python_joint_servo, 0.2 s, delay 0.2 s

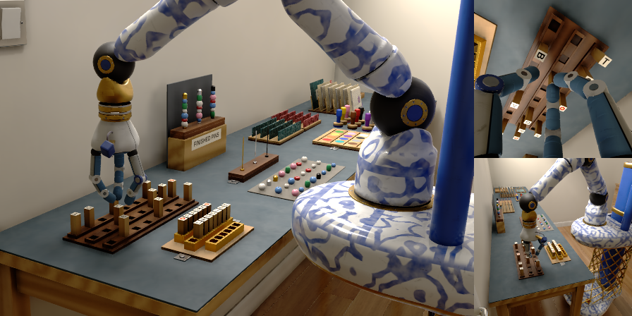R joints -36 41 -17 90 14 51 14, 532 212 85, 0 0 -100, 100 0 0, 16, tips 0 -28 147, 8 5 146, -9 5 147. Torso joints 519. Base. Camera -155 1070 482, 43 -86 -28, -89 -46 4
arm.servo_j([-0.622, 0.716, -0.291, 1.565, 0.247, 0.892, 0.248])
arm.gripper.move(0.016)
arm.move_thumb(0.000, -0.028, 0.147)
arm.move_index(0.008, 0.005, 0.146)
arm.move_middle(-0.009, 0.005, 0.147)
torso.move(0.519)
base.move(0.000, 0.000, 0.000)

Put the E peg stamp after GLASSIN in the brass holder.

arm.servo_j([-0.566, 0.895, -0.297, 1.248, 0.282, 1.035, 0.234])
arm.move_index(0.009, 0.005, 0.147)
